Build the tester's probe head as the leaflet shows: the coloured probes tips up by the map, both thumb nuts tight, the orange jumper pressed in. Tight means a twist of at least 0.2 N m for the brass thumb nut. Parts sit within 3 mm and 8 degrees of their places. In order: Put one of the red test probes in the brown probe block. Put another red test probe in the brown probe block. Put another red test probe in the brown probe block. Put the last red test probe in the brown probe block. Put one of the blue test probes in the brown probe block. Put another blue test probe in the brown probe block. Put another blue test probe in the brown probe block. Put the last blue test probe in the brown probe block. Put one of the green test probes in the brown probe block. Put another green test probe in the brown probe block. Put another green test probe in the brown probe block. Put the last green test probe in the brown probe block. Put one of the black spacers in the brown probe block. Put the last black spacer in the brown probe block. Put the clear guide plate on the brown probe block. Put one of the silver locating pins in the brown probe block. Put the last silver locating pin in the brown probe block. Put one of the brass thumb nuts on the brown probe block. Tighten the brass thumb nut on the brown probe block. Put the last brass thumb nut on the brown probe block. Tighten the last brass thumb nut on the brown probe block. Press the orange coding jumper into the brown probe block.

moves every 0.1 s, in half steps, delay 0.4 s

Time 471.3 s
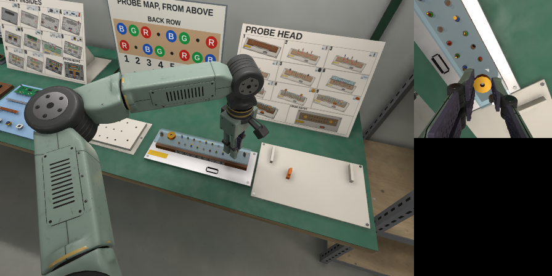C551 R521635349500600500585500553024e434580324

R498500500502612502500
R498500500502608502500
R498500502500610500500
R498498502500596500515
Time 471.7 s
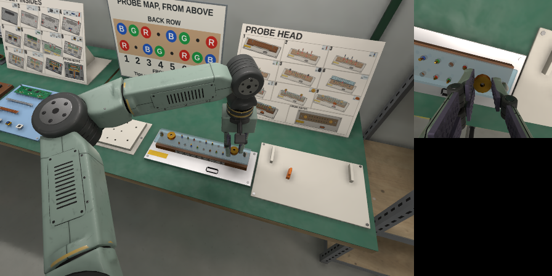C551 R521635349500600500596499473024e434584325

R498494502500518502506
R498492502500436502500
R500494500500396500500
R500498500502390500500e497486496
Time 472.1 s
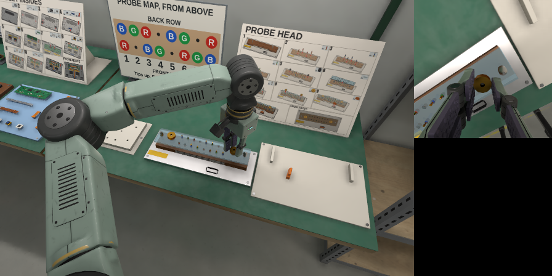C551 R521635349501600500550499413024e434588325

R500500500500390500500
R500500500500390500500
R500500500500390500500
R500502500500392500500
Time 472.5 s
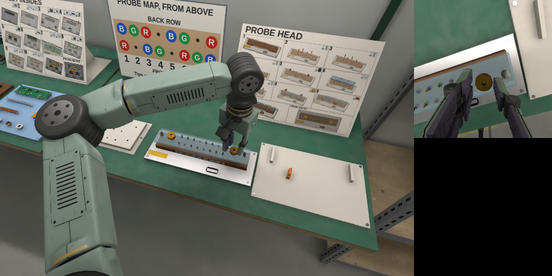C551 R520634349500600500591500459030e434584325

R500504500500388498500
R500506500500388498500
R500504500500390500500
R500502500500390500500
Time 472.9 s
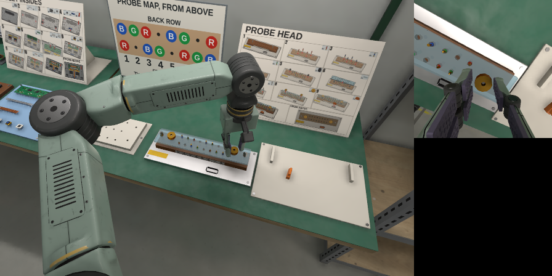C551 R520634349500600500592500539030e434580324

R500500500500390500500
R500500500500398500500
R500500500500436500500
hold
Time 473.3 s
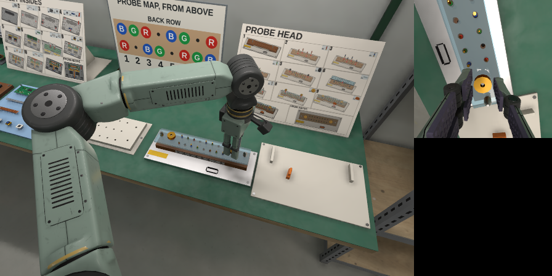C551 R520635349500600500533500594030e434575323

hold
R500498500500500500500
hold
R500500500500508500488
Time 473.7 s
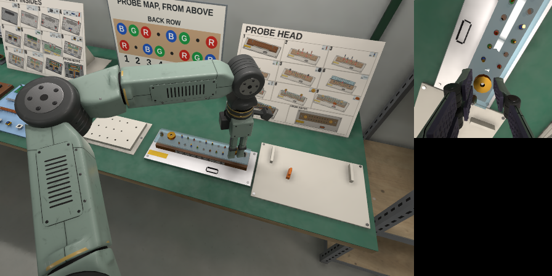C551 R520635349500600500484500599030e434572322

R500500500500546500500
R500500500500588500500
R500500500500608500500
R500500500500610500500
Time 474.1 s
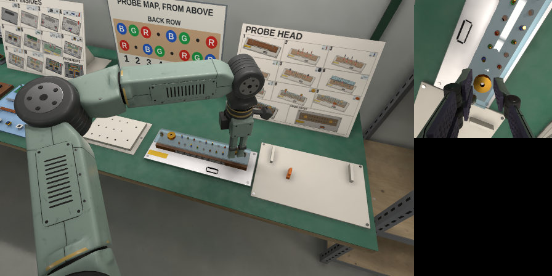C551 R520635349500600500487500599029e434572322

R500500500500610500493
R500500500500612500504
R500500500500610500500
R500500500500608500500
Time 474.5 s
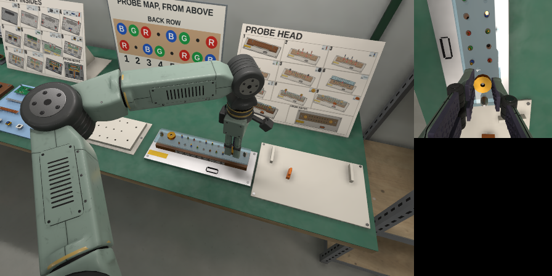C551 R520635349500600500556500583023e434577323

R500500500500610500500
R498500500500610500500
R498500500500612500500
R498500500500610500500
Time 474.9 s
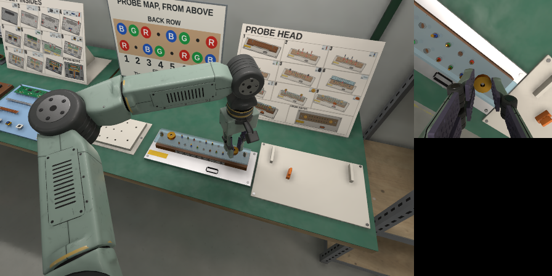C551 R521635349500600500599500514023e434582324

R498500500500608500500
R498500500500594502515
R498496500500518502506
R498492502500436500500
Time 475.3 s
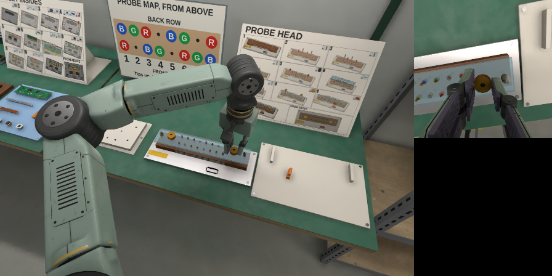C551 R521635349500600500577500437023e434586325

R500494500500396500500
R502498500500388500500
R502500500500390500500
R500500500500390500500
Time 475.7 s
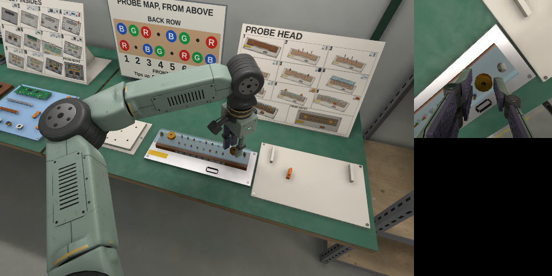C551 R520634349500600500566500425030e434586325

R498502500500390500500
R500502500500388500500e497488496
R500502500500390498500
R500504500500388500500
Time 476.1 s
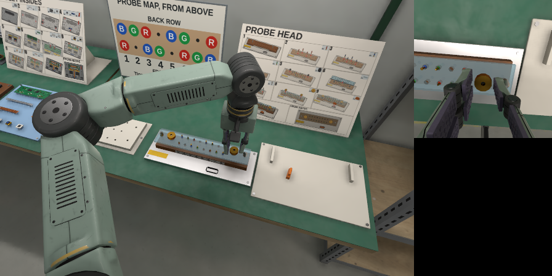C551 R520634349500600500600500498030e434582324

R500504500500390500500
R502502500502390500500
R500502500500388500500
R498500500500406500488
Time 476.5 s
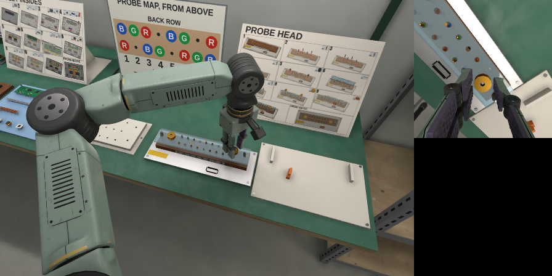C551 R520635349500600500568500573030e434578323

R498500500500482500500
R500500500500564500500
R500500500500602500500
R498500500500610500500
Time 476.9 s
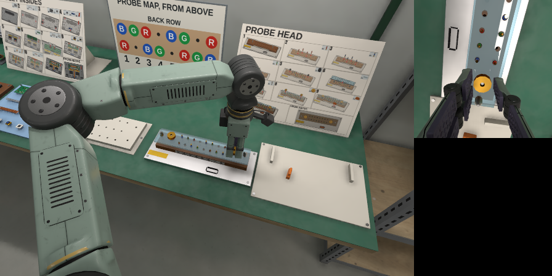C551 R520635349500600500496500600029e434573322

R498500500500612500493
R498500502500612500504
R498500502500610500500
R498500502500612500500
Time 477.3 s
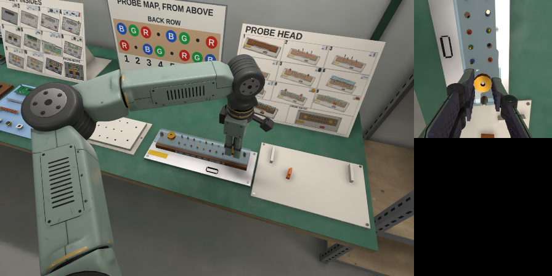C551 R521635349500600500555500583024e434577323

R498500502502612500500
R498500502502608500500
R498500502502610500500
R498500502500610502500
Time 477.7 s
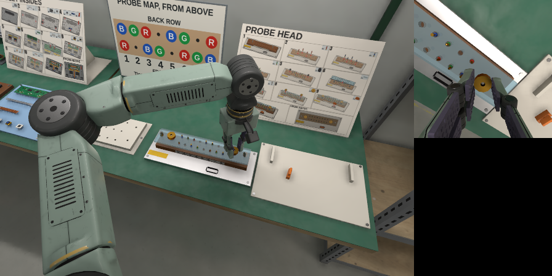C551 R521635349500600500599500514024e434582324

R500498502500608502500
R500498502502596500514
R500494502502520500506
R500492502500436500500
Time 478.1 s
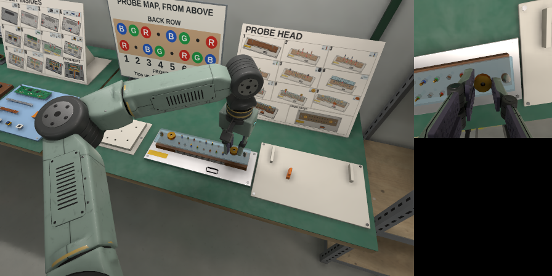C551 R520635349500600500578500438024e434586325

R500494500500398500500
R500498500500388500500
R500500500500388500500
R500500500500392500500
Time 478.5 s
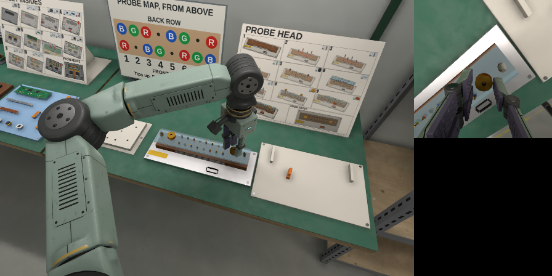C551 R520634349500600500566500425030e434586325

R500502500500390500500
R500502500500388500500
R500504500500388498500
R500504500500388498500
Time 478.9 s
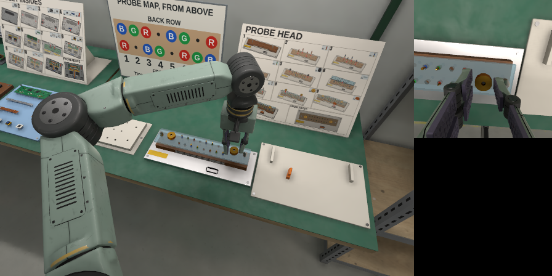C551 R520634349500600500600500498030e434582324

R500504500500392500500
R500502500500392500500
R500500500500388500500
R500500500500398500500
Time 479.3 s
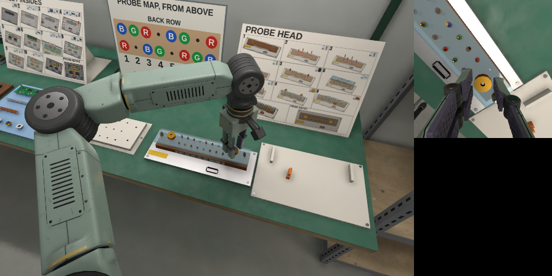C551 R520635349500600500568500574030e434577323

R500500500500434500500e500492498
hold
hold
hold
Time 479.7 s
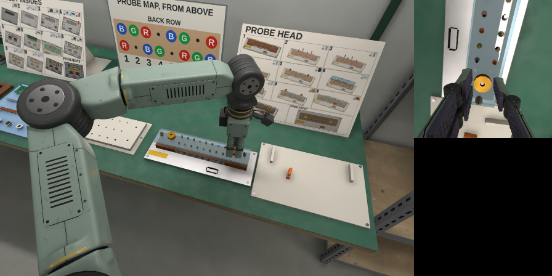C551 R520635349500600500494500600030e435572322

R500500500500546500488
R500500500500592500500
R500500500500610500500
R500500500500610500500
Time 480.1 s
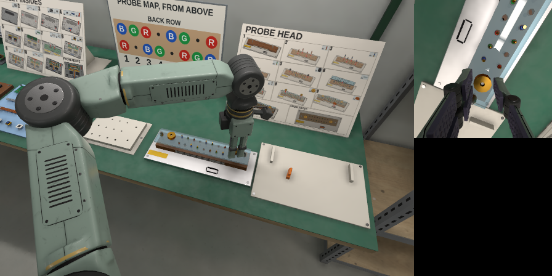C551 R520635349500600500485500599030e434572322

R498500500500610500500
R498500502500612500500
R498500502500610500493
R498500502502610500504
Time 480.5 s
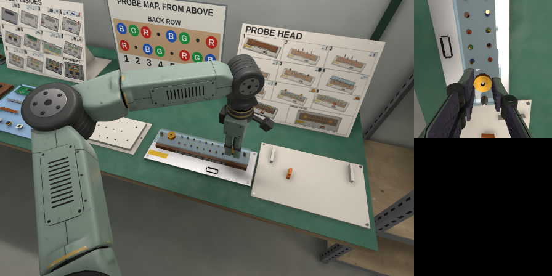C551 R521635349500600500555500583024e434577323

R498500502502608500500
R500500500500482500500
hold
hold
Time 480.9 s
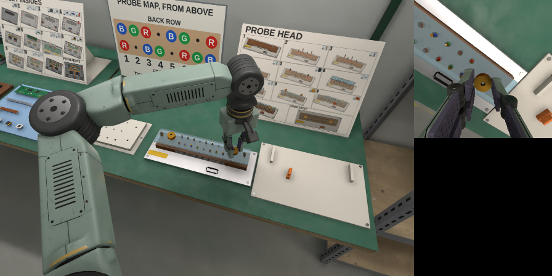C551 R521635349500600500599500515024e434582324

hold
hold
R500500498498498500515
R500500498498494500506
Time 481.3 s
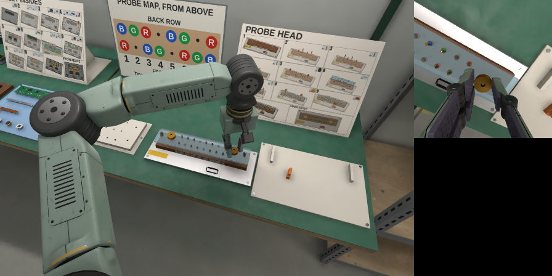C551 R520635349500600500598500522024e434582324

R500500498500470502500
R500500500500448502471
R500498500500464500500
R500500500500492500500
R498500500500514500500
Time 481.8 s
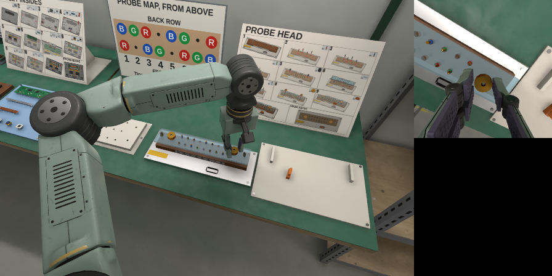C551 R520635349500600499596500526030e434581324

R498500500500526500500
R498500500500536500500
R498500500500542500500
R498500500500544500500
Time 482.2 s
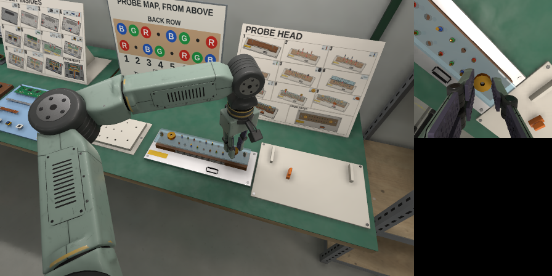C551 R521635349500600500590500544024e434580324

R498500500500546500500
R498500502500548500500
R500500502500546500500
R500500498500534502500
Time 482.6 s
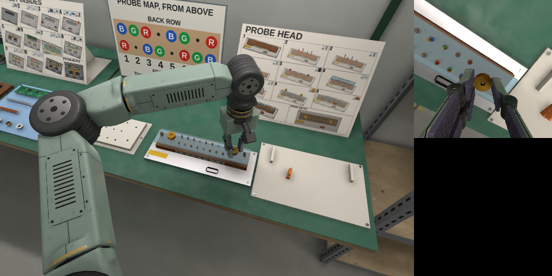C551 R521635349500600499598500518024e434582324

R498500498500522502500
R498500498500518500500
R498500498500516500500
R498500498500516502500
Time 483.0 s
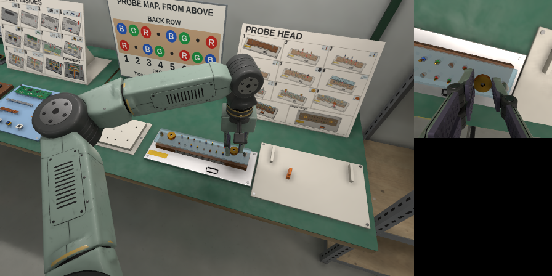C551 R521635349500600499599499487024e434584325

R498500500498518502500
R498500500498528500500
R498500500500540500500
R498500500502544500500
